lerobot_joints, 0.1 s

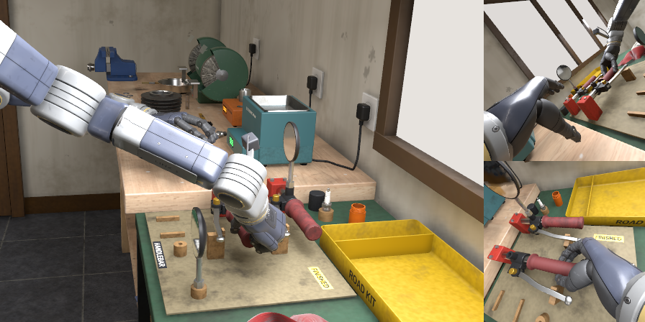R joints -26 54 94 58 -14 -70 -19, 601 -132 62, -7 75 -66, 92 -21 -34, 25, tips 15 25 124, 24 67 125, 7 64 125, -10 43 56, -22 42 51. L joints 44 42 -62 45 -50 59 74, 612 164 125, 39 -59 -71, -39 59 -71, 96, tips 15 12 123, 21 -106 124, 4 -106 125, -13 -107 122, -28 -104 102. Torso joints 718. Base. Camera 110 -1009 544, 45 83 -32, 89 -46 4
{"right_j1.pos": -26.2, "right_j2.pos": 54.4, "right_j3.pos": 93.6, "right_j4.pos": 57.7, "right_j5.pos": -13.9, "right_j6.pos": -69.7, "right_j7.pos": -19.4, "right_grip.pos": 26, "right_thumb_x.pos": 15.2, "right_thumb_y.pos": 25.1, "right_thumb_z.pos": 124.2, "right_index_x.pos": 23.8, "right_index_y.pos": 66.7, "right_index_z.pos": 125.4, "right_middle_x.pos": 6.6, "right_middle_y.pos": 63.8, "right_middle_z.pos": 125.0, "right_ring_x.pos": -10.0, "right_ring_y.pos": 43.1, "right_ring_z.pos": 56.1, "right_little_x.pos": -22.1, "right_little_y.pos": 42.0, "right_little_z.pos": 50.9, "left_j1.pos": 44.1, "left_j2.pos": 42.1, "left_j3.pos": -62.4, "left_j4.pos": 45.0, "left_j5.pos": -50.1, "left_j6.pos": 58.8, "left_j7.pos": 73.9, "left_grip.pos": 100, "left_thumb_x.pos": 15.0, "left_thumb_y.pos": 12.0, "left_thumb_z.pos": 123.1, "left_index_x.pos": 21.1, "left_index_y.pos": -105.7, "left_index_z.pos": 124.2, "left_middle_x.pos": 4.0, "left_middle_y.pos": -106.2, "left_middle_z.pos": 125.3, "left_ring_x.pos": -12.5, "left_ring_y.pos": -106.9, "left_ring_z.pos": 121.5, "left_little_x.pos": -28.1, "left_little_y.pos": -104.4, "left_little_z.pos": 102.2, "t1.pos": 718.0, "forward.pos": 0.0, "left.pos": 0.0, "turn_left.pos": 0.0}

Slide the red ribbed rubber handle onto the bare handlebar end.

{"right_j1.pos": -27.2, "right_j2.pos": 54.5, "right_j3.pos": 93.5, "right_j4.pos": 57.3, "right_j5.pos": -14.0, "right_j6.pos": -68.5, "right_j7.pos": -18.5, "right_grip.pos": 11, "right_thumb_x.pos": 16.6, "right_thumb_y.pos": 37.3, "right_thumb_z.pos": 121.5, "right_index_x.pos": 22.8, "right_index_y.pos": 59.2, "right_index_z.pos": 123.6, "right_middle_x.pos": 6.4, "right_middle_y.pos": 58.9, "right_middle_z.pos": 123.4, "right_ring_x.pos": -10.1, "right_ring_y.pos": 43.3, "right_ring_z.pos": 56.0, "right_little_x.pos": -21.8, "right_little_y.pos": 42.1, "right_little_z.pos": 50.7, "left_j1.pos": 44.0, "left_j2.pos": 42.1, "left_j3.pos": -62.4, "left_j4.pos": 44.9, "left_j5.pos": -50.1, "left_j6.pos": 58.8, "left_j7.pos": 73.9, "left_grip.pos": 100, "left_thumb_x.pos": 15.0, "left_thumb_y.pos": 11.9, "left_thumb_z.pos": 123.1, "left_index_x.pos": 21.1, "left_index_y.pos": -105.6, "left_index_z.pos": 124.2, "left_middle_x.pos": 4.0, "left_middle_y.pos": -106.2, "left_middle_z.pos": 125.3, "left_ring_x.pos": -12.6, "left_ring_y.pos": -106.9, "left_ring_z.pos": 121.5, "left_little_x.pos": -28.2, "left_little_y.pos": -104.4, "left_little_z.pos": 102.2, "t1.pos": 717.9, "forward.pos": 0.1, "left.pos": 0.1, "turn_left.pos": 0.0}
